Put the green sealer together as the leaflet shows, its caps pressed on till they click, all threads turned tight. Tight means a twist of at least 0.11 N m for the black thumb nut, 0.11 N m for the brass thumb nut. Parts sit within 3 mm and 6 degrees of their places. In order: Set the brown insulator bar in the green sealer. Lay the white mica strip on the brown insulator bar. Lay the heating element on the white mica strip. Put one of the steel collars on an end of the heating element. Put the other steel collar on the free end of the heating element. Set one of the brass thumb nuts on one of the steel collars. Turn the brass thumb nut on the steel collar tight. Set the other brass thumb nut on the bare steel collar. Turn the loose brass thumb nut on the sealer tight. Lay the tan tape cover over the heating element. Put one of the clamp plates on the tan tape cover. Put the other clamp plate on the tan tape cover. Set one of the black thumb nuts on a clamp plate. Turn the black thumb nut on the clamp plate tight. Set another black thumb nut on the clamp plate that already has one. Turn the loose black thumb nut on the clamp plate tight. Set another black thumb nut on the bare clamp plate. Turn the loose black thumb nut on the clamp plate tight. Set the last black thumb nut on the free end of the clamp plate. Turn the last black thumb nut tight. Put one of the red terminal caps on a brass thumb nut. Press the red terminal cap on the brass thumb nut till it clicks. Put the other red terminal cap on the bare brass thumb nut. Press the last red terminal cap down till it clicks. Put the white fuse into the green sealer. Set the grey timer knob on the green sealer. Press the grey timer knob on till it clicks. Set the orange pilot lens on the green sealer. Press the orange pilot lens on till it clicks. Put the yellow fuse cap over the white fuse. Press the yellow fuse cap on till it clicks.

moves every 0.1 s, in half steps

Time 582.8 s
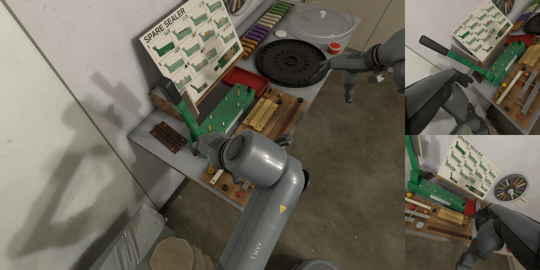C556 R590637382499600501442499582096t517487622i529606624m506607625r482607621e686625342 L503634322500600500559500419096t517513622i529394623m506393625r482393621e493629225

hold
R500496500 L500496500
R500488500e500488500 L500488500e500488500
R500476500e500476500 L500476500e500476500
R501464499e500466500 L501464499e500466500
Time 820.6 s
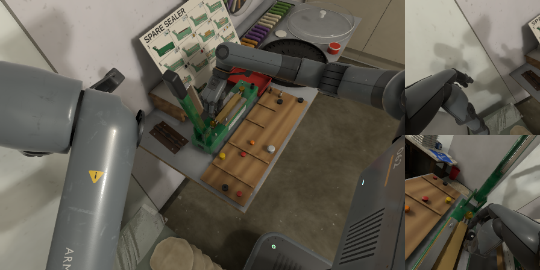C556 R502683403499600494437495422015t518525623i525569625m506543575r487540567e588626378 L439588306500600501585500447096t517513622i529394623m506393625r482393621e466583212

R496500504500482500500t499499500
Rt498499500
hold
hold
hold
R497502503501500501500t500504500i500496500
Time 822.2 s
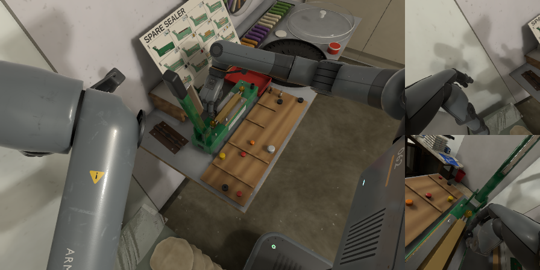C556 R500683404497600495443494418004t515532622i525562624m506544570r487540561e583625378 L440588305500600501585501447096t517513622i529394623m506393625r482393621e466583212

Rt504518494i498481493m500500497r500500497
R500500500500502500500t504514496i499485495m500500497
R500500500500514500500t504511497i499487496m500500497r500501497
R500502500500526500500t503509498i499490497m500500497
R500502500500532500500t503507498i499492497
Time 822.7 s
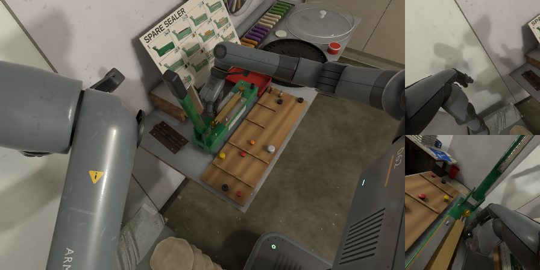C556 R500683404497600496433495426006t515531623i525562624m506544565r487541557e587626378 L440588305500600501585501447096t517513622i529394623m506393625r482393621e466583212

R501502501500532500500t503507499i499493498m500501498r500501499
R500502500500520500500t504506499i499494498
R500502500500508500500t505509498i499491497r500501499
hold
R501502501r500501500
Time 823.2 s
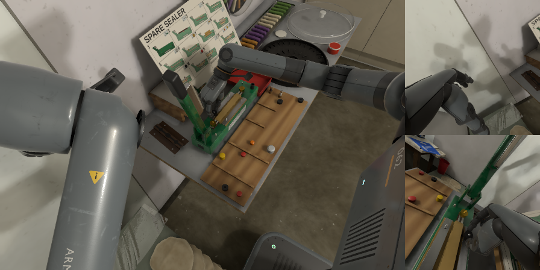C556 R501683404497600496424495435006t515530623i525562624m506545564r486542556e592629377 L440588305500600501585501447096t517513622i529394623m506393625r482393621e466583212

Ri499492497
hold
hold
Rt502505499i499495499
Rt500499500i500499500
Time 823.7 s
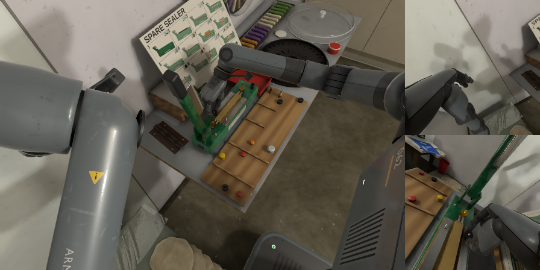C556 R501683404497600496424495435006t515531623i525563624m506545564r486543557e592629377 L440588305500600501585501447096t517513622i529394623m506393625r482393621e466583212

Ri500501500
R500502500500498500500t500498500i500501500
R500502500499486501500t500497500i500502500
R500502500499474501500t500496500i500502500
R497502500500466500500i500503500
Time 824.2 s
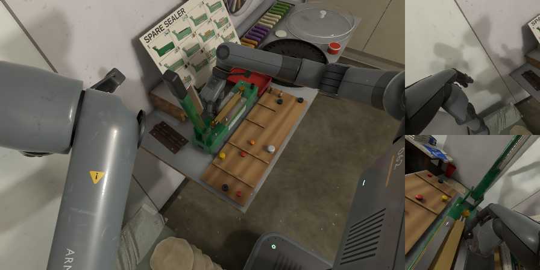C556 R501683404497600495434494425010t515529622i525565625m506545564r486543557e589627377 L440588305500600501585501447096t517513622i529394623m506393625r482393621e466583212

R499500501500468500500t502500501i500498500m500499511r500497510
R497500500500480500500t502506499i500493498
Rt504524493i498476491m500500507r500498506
Rt505538482i497464480m500501498r500501498
Rt505539481i497464479m500500497r500500497
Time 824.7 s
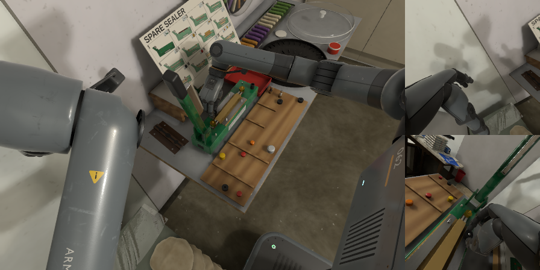C556 R501683404498600495443494418004t515532622i525562624m506544571r487541563e583625378 L440588305500600501585501447096t517513622i529394623m506393625r482393621e466583212

Rt506536483i497466481m500500497r500500497
R499500501500502500500t508531486i497469484m500500497r500500497
R497500503500516500500t510526490i498474488m500500497
R497500503500530500500t510520493i498480491m500500497r500500497e538508501
R499500501500536500500t510514496i499486495m500500497r500501497
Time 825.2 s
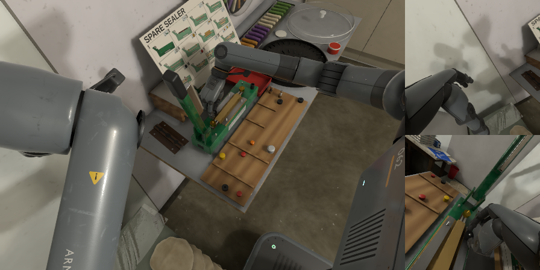C556 R501683404497600495432495427003t512533622i525561624m506544567r487541559e587626378 L440588305500600501585501447096t517513622i529394623m506393625r482393621e466583212

R499500501500538500500t509510498i499490497m500500497
R499500501501540501500t508507499i499493498m500500497
R500502500501540501500t507505499i499495499m500501498r500501499
R500502500499538501500t506505499i499496499
R501502499499534501500t506505499
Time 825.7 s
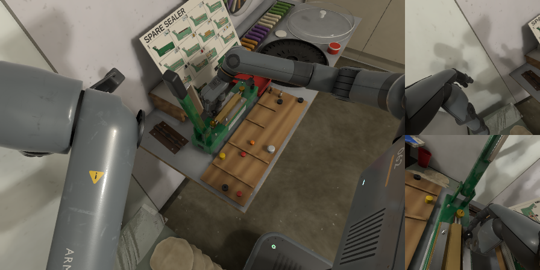C556 R501683404495600497411494455007t515530623i525562624m506545563r486542557e599630376 L440588305500600501585500447096t517513622i529394623m506393625r482393621e466583212

R501502499500522500500t506507499i499494498
Rt506509498i499492497
Rt506510498i499491497
R503502497500502500500 L500500500
Rt506511497i499490497
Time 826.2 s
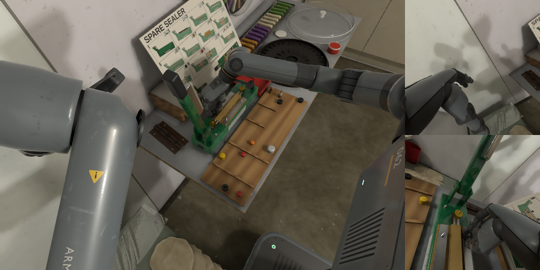C556 R501683404495600498408495461006t515531623i525562624m506545563r486542557e601631375 L440588306500600501585500447096t517513622i529394623m506393625r482393621e466583212

hold
Rt507511497
Ri499490497
Rt506509498i499491497
hold
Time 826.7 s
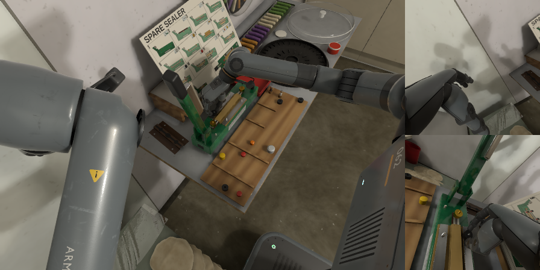C556 R501683405495600498408495462006t516531623i525562624m506545563r486542557e602631375 L440588306500600501585500447096t517513622i529394623m506393625r482393621e466583212

Rt504506499i499494498
R500502497t501501500i500499500 L500500497
Rt500499500i500501500
Rt500499500i500502500
R500504497499494499500t501498500i500502500
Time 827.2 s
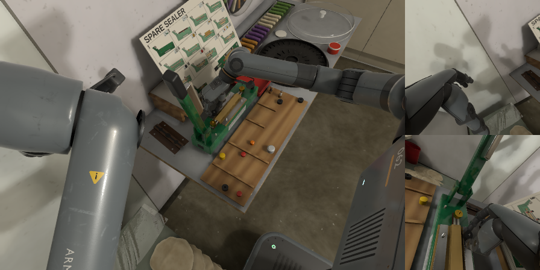C556 R501683404495600498408495461009t514529623i525564625m506545563r486542557e601631375 L440588305500600501585501447096t517513622i529394623m506393625r482393621e466583212

R500502497500480500500t501498500i500503500
R500502497499468501500t501496500
R499502499499464501500t501496500i500502500
R499502501500462500500
R499502501500462500500t500497500
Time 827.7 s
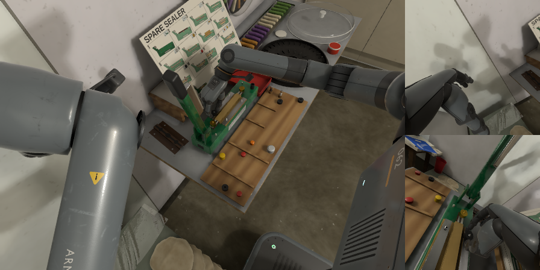C556 R501683404496600496424494435013t516526623i525567625m506545563r486542557e594628377 L440588305500600501585501447096t517513622i529394623m506393625r482393621e466583212

R499502501500462500500
R500502503500462500500 L500500503
R500502503500468500500t500501501i500497500m500499512r500498510
R499502501500482500500t500502501i500496500
hold
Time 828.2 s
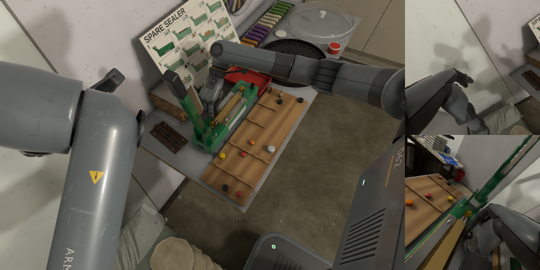C556 R500683404497600495444494418011t517527623i525565625m506544574r487540565e584624379 L440588305500600501585501447096t517513622i529394623m506393625r482393621e466583212

Rt499503500i500501500
Rt500505499i499494498m500500499
Rt501516495i498484494m500500497r500500497 L500500500
R499502499500504500500t503526490i498473488
R500502500500518500500t504531487i497469485m500500497
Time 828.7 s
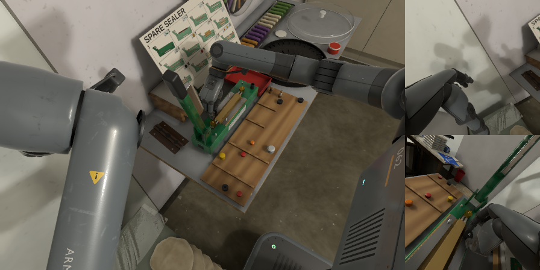C556 R500683403497600495441495419006t515531622i525562624m506544572r487540564e584624378 L440588305500600501585500447096t517513622i529394623m506393625r482393621e466583212

R500502500500534500500m500500497r500500497
R503500500500538500500t506527489i498472487m500500497r500500497
R503500500500538500500t508526490i498474488m500500497
R503500503499538501500t510522492i498478490m500500497r500500497
R503500503499540501500t511517495i499483493m500500497
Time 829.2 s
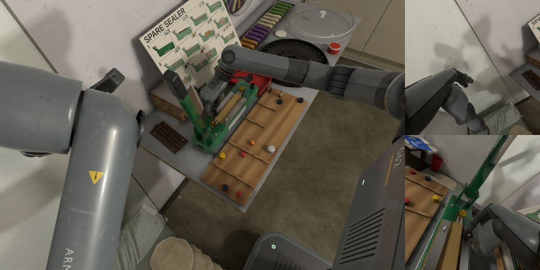C556 R500683404496600496417494444003t511533622i525560624m506544568r487540560e595629377 L440588305500600501585500447096t517513622i529394623m506393625r482393621e466583212

R504500501500540500500t511512497i499488495m500500497r500501497
R506500500500534500500t511507499i499492498m500500497 L501498501
R504500499500518500500t510505499i499495498m500500497r500501498
R503502497500506500500t509504500i499495499m500501498r500501499
Rt507503500i499496499r500501499
Rt508505499i499493498
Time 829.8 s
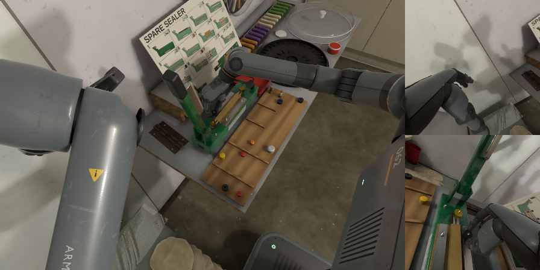C556 R501683405495600497408494461006t514531623i525562625m506545563r487542557e601631375 L440588306500600501585500447096t517513622i529394623m506393625r482393621e466583212

Rt508507498i499491497
R501502496i499492497 L500500497
R501502496t505509498i499491497 L500500497
Rt504512497i499488496
Rt503509498i499491497
Rt501502500i500498500
Rt500499500i500501500
Rt500498500i500502500
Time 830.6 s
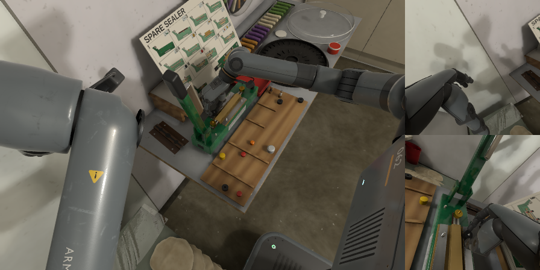C556 R501683404495600497408494461008t516529623i525562625m506545563r486542557e601631375 L440588306500600501585500447096t517513622i529394623m506393625r482393621e466583212

R500502497500496500500t501498500i500502500
R500502497500482500500t501497500i500503500
R499502499500468500500
R497502500500464500500t501497500
R499502501500462500500t501497500
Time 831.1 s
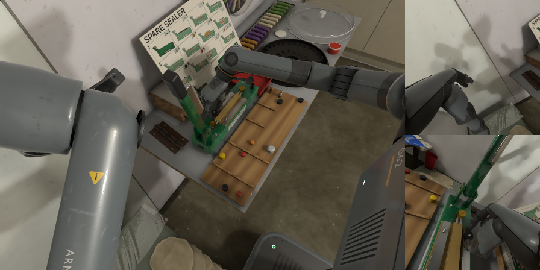C556 R501683404496600497418495444012t518526623i525566625m506545563r486542557e596629377 L440588305500600501585501447096t517513622i529394623m506393625r482393621e466583212

R499502501500462500500
R500502503500462500500 L500500503
R500500503500462500500t498498501
R499500501499468499500t498500501i500497500m500499512r500498510
R499500501499482499500t498502501
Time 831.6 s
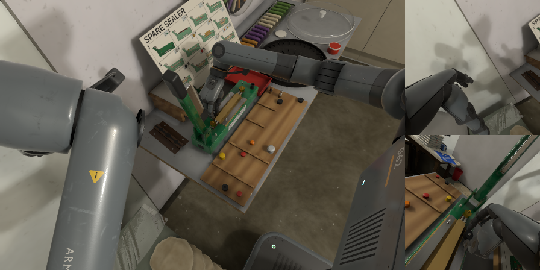C556 R500683404498600495442495419013t518525623i525566625m506544565r487542558e584624378 L440588306500600501585501447096t517513622i529394623m506393625r482393621e466583212

Ri500497500
R500502500t499504500i500501500
Rt500504499i500495498m500501500
Rt501515496i499484495m500500497r500500498
R500502500500506500500t503524491i498474489r500500497
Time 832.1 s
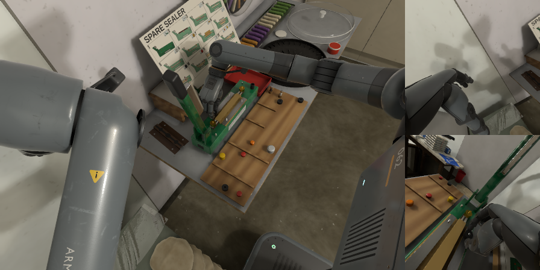C556 R500683404498600495444495417007t517530623i525563624m506544574r487540566e583624379 L440588306500600501585501447096t517513622i529394623m506393625r482393621e466583212

R501502501500520500500t503531487i497468484m500500497
R501500501501532501500t504529488i497471485m500500497r500500497
R501500501500538503500t506527489i498472486m500500497r500500497
R497500503499538501500t508524491i498475488m500500497 L500500500
R497500503500538500500t508517495i498482493m500500497r500500497
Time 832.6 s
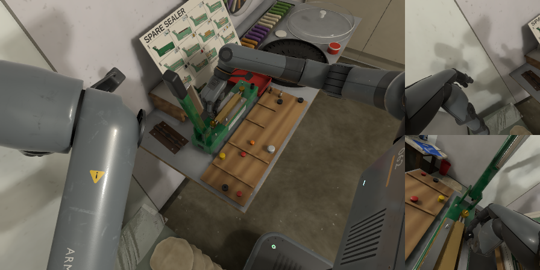C556 R501683403497600495424494436004t512532622i525561624m506544569r487540561e593628377 L440588305500600501585501447096t517513622i529394623m506393625r482393621e466583212

R497500503500538500500t510515496i499484494m500500497
R500502503500538500500t510511498i499487496m500500497r500501497
R500502500500534500500t509508498i499491497m500500497
R503502497500520500500t508505499i499494498m500500497r500501498
Rt507503500i499497499m500501498r500501498
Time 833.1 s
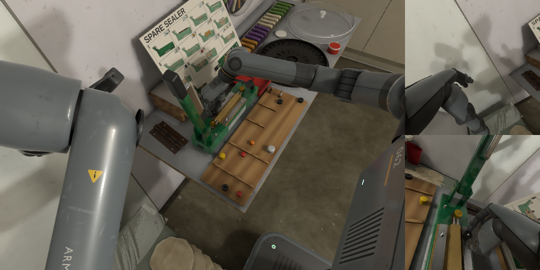C556 R500683405495600497408495461005t514531622i525561624m506544565r487541558e601631375 L439588306500600501585500447096t517513622i529394623m506393625r482393621e466583212

Ri499496499r500501499
Rt507508498i499492497
Rt507508498i499491497
Ri499492497
Rt507510498i499490497
Rt507511497i499489496
Rt505507499i499493498
Rt501502500i500498500
Rt500499500i500501500
Rt500498500i500502500
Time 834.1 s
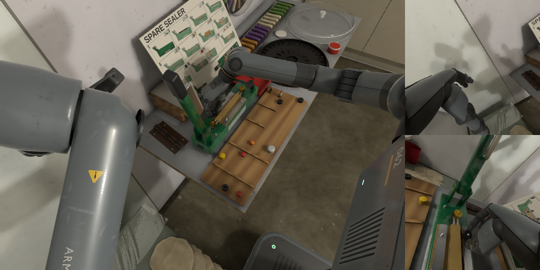C556 R500683405495600497408495461007t514529623i525562625m506545564r486542557e601631375 L439588306500600501585500447096t517513622i529394623m506393625r482393621e466583212

R504500496t501497500i500502500
R506488497t501497500i500503500e510492504
R511476503t501497500e516488507
R530468510500502500500t501498500i500503500m500499502r500499502e531486508
R552470515i500503500m500499505r500499505 L501500501
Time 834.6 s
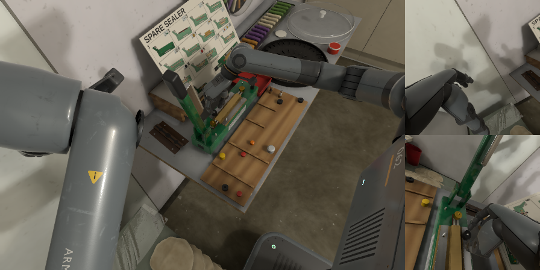C556 R504679405496600497408495462013t515525623i525566625m506545564r487542557e605629376 L439588305500600501585500447096t517513622i529394623m506393625r482393621e466583212

R575480524501502499500t502499500m500500506r500499505
R588496528501502499500i500502500m500500506r500499506
R592508530501504499500m500500506r500499505
R591516528t501499501m500499505r500499504
R591520528500502497500
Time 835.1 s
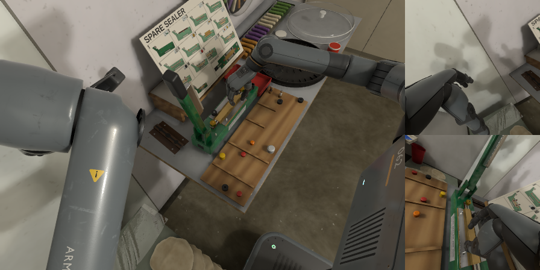C556 R527678412496600499407496464015t517524623i525568625m506544573r487540565e623625375 L440588306500600501585500447096t517513622i529394623m506393625r482393621e466583212

R589524527500502497500r500500501 L500500497
R586526527501502499500
R588528528503504497500
R588530528
R586530527500502497500
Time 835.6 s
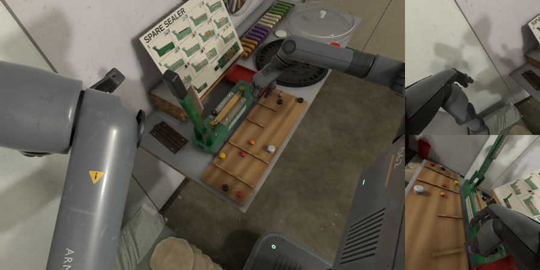C556 R552685420498600501406498467016t517524624i525569625m506543575r487540566e636623369 L440588305500600501585501447096t517513622i529394623m506393625r482393621e466583212

R582530525500502497500
R575530524501502499500
R559524520501502499500
R541516513
R523510506
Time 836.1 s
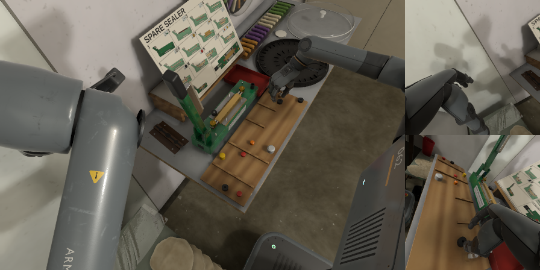C556 R570692426499600501405499468016t517524624i525568625m506543575r487540566e641622366 L440588305500600501585501447096t517513622i529394623m506393625r482393621e466583212

R508504503
R501502501
R500500500501500499500
hold
hold
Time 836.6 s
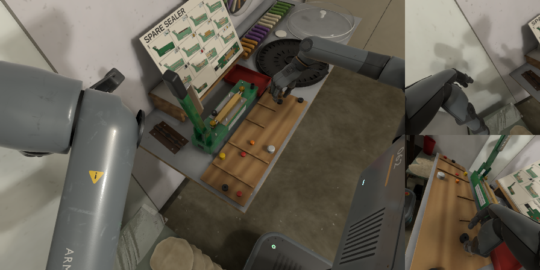C556 R571692426500600502405500468016t517524624i525568625m506543575r487540566e641622366 L440588305500600501585500447096t517513622i529394623m506393625r482393621e466583212

hold
R501508501
R504514504
R503518503 L500500503
R501518501
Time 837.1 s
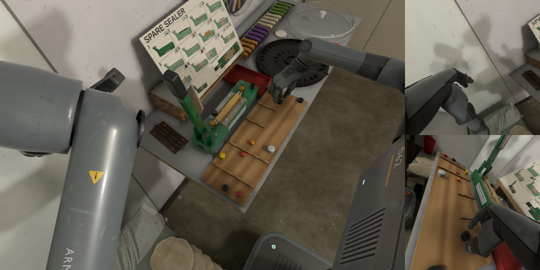C556 R572695427500600502405500468016t517524624i525569625m506543575r487540566e640623366 L440588306500600501585500447096t517513622i529394623m506393625r482393621e466583212

R500514500 L500500500
R500508500t500504500i500498500
R500504500t500506500i500496500
hold
R499502499t500506499i500496500 L500500497
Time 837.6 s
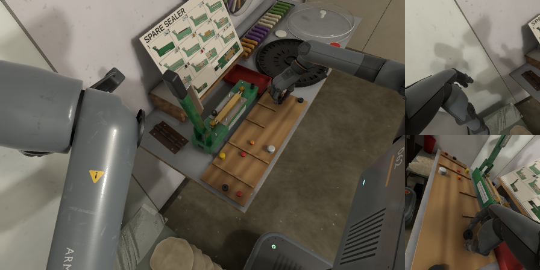C556 R572697427500600502405501468011t517527624i525565625m506543575r487540566e639624366 L440588306500600501585501447096t517513622i529394623m506393625r482393621e466583212

Rt500506499i500496500
Ri500496500
Rt501503499i500498499
Rt501507498i499494498m500500498r500500499
Rt502512496i499489496m500500497r500500497
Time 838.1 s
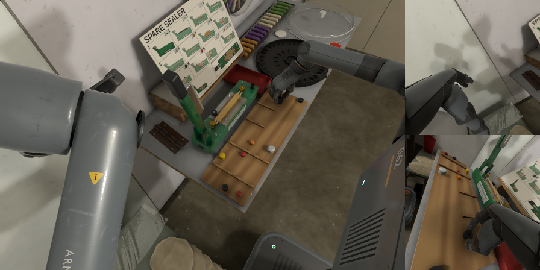C556 R572697426500600502405501468008t516529623i525563625m506544574r487540566e639624366 L440588305500600501585501447096t517513622i529394623m506393625r482393621e466583211

R500500500t502513496i499488496
R500492500t502512497m500500497r500500497
R500482500i499488496m500500497r500500497
R494464500499498499500m500500497 L501500501
R484450499499494499500m500500497r500500497
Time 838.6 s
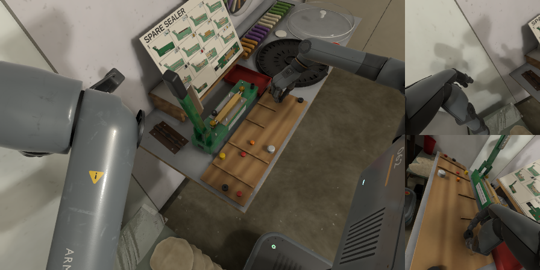C556 R571693426500600501405501468006t515531623i525563624m506544569r487540562e640623366 L440588305500600501585500447096t517513622i529394623m506393625r482393621e466583212

R459442499500484500500
R435440500500474500500t504511497m500500497r500500497
R418448500500470500500 L497500500
R411456499499470501500m500500497r500501498
R408462499499474501500
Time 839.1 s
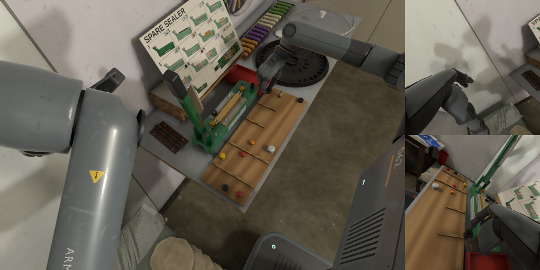C556 R553679426500600501415500447006t516531623i525563624m506544566r487540558e629620375 L440588306500600501585501447096t517513622i529394623m506393625r482393621e466583212

R405468499500478500500
R408474499500482500500m500501499r500501499
R407480500500484500500
R408492499501488501500 L500500500
R414504499501494501500
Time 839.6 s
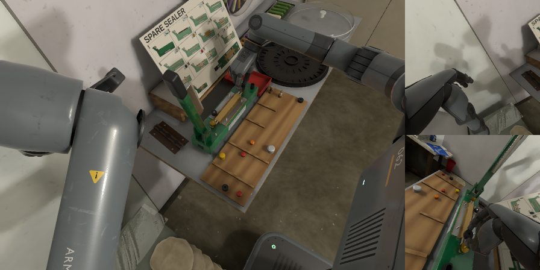C556 R527673426499600500425500434006t516531623i525563624m506545564r487542557e605620383 L440588305500600501585501447096t517513622i529394623m506393625r482393621e466583212

R435518497
R459524499
R480520500
R496510501
hold
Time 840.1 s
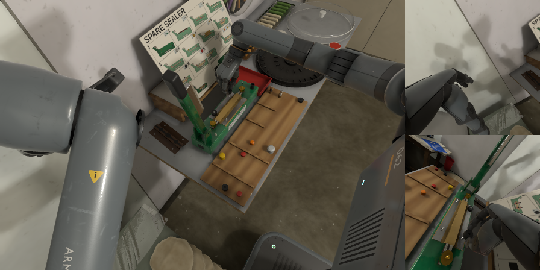C556 R517678426499600500426500433006t516531623i525563624m506545564r487542557e594620382 L440588306500600501585501447096t517513622i529394623m506393625r482393621e466583212

hold
R500500500500498500500
hold
R499500499
hold
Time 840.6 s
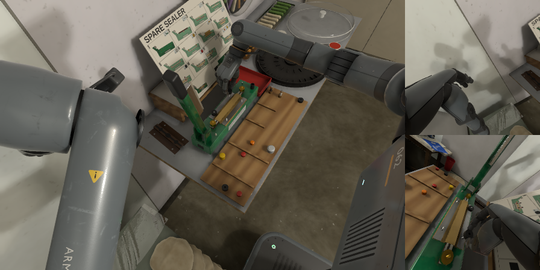C556 R517678426499600500426500432006t516531623i525563624m506545564r487542557e594620382 L439588306500600501585500447096t517513622i529394623m506393625r482393621e466583212

L501500499
hold
hold
R500504500
R500508500
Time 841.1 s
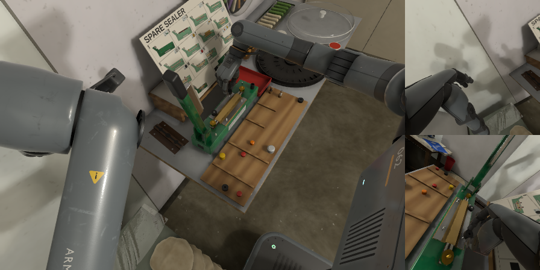C556 R517679426499600500426500432006t516531623i525563624m506545564r487542557e593621382 L440588305500600501585501447096t517513622i529394623m506393625r482393621e466583212

R500510500
R500512500
R501514499
R501512499
R500510500
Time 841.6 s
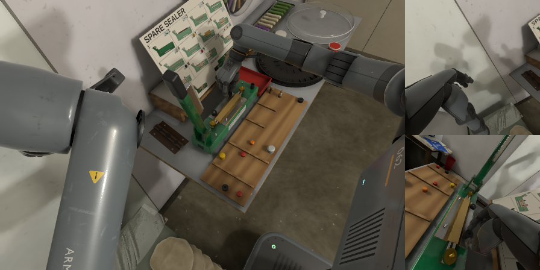C556 R517682426499600500426500432006t516531623i525563624m506545564r487542557e593621382 L440588305500600501585500447096t517513622i529394623m506393625r482393621e466583212

R500506500t503508498i499491497r500501500
Rt501503499i500497499
Rt500499500i500501500r500499500
R500500500t500499500i500501500r500499500
Rt500498500i500502500
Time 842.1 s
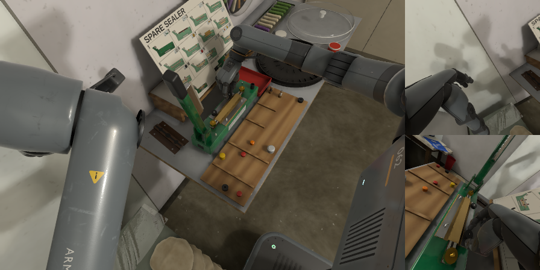C556 R517683426499600500426500432009t516529623i525565625m506545564r487542557e592622382 L440588305500600501585500447096t517513622i529394623m506393625r482393621e466583212

Rt500498500i500502500
Rt500498500i500503500
Rt500498500i500501500m500500501
Rt500498500i500501500m500499505r500499505
R501500496t501498500i500501500m500500506
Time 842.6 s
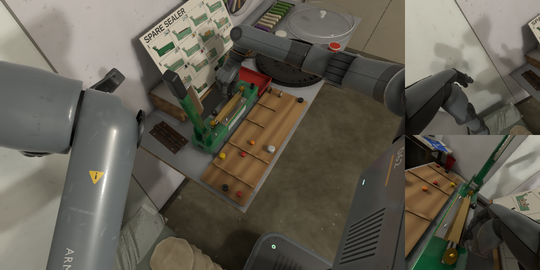C556 R517682426499600500426500432013t516526623i525567625m506544566r487541559e592622382 L440588305500600501585500447096t517513622i529394623m506393625r482393621e466583212

R506500483499500501500m500500506r500499505
R513502473496500501500m500500506r500500506
R521502496496500501500
R521500527494502503500m500500503r500500503
R493500541
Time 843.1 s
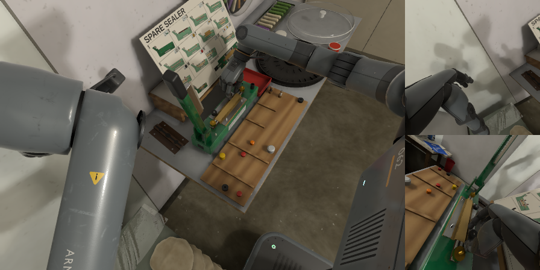C556 R521683426498600497426496433015t517525623i526569625m506544574r487541566e595622381 L440588305500600501585501447096t517513622i529394623m506393625r482393621e466583212

R462500538497500503500
R455498511
R467500476
R508502460i500499500m500500501r500500501e554522497
R544498465500500500500 L507496499
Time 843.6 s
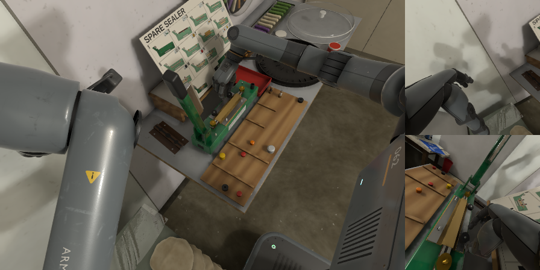C556 R515683424497600497426495433017t514522623i525568625m506544574r487540566e589621382 L439588306500600501585500447096t517513622i529394623m506393625r482393621e466583212

R551498491
R531500520t503503500
R492500540
R458502537 L493504499
R451498510 L494502500
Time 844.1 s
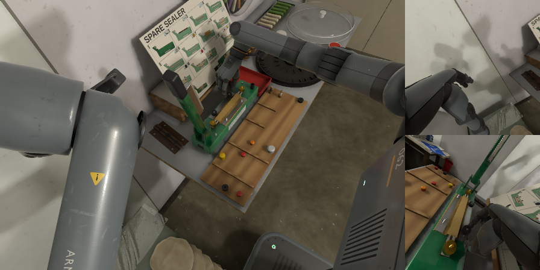C556 R515683429497600495426494433016t517525623i526570625m506544575r487540567e586619382 L439588305500600501585501447096t517513622i529394623m506393625r482393621e466583212

R469500477t500499500
R510500462
R544498465 L508496500
R551498491
R533500521t503503500
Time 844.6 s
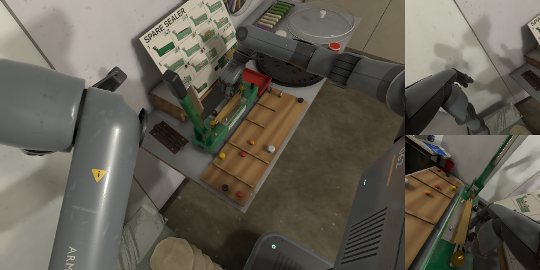C556 R521682424496600496426495433016t516524623i525568625m506544575r487540567e596623381 L440588306500600501585501447096t517513622i529394623m506393625r482393621e466583212

R492500540
R456502535 L493504499
R451498510 L494502500
R470500476i500495499
R510500462i500499500
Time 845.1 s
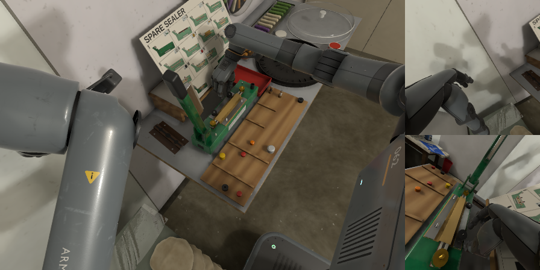C556 R513683426497600495426495433015t517524623i525568625m506544575r487540567e585620382 L439588306500600501585500447096t517513622i529394623m506393625r482393621e466583211

R544498465 L508496500
R549498490
R531500520
R492502540
R458502537 L493504499
